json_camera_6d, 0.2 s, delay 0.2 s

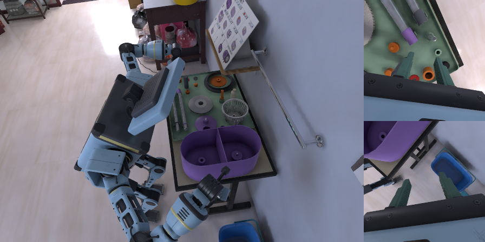R 147 295 1029, 23 32 92, 89 31 -33, 60. L -43 -301 1706, -4 74 67, -81 -42 42, 44. Base. Camera 1959, -7 -63 -77
{"right": {"position": [0.147, 0.295, 1.029], "rotation": [0.395, -0.894, 0.211, 0.889, 0.313, -0.335], "gripper": 0.060}, "left": {"position": [-0.043, -0.301, 1.706], "rotation": [-0.591, 0.528, -0.610, -0.806, -0.420, 0.416], "gripper": 0.044}, "base": [0.000, 0.000, 0.000]}

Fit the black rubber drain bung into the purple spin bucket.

{"right": {"position": [0.147, 0.294, 1.029], "rotation": [0.395, -0.894, 0.211, 0.889, 0.313, -0.335], "gripper": 0.060}, "left": {"position": [-0.080, -0.327, 1.787], "rotation": [-0.592, 0.531, -0.606, -0.805, -0.425, 0.414], "gripper": 0.044}, "base": [0.000, 0.000, 0.000]}
